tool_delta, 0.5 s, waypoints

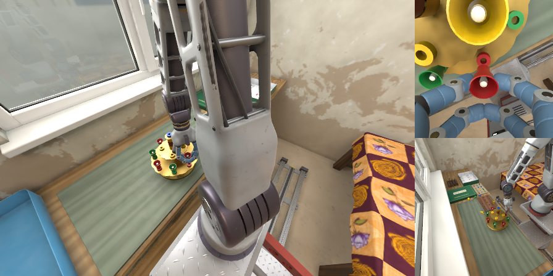R -79 472 351, 8 98 -20, 92 0 39, 18, tips 19 -17 145, 18 17 145, -18 5 140, -18 -4 140. Base. Head -53 45. Camera 623, 0 71 71, 100 0 0

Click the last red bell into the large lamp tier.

R505500523500500500485t500538476i500449460m500464471r500535472 B500501500
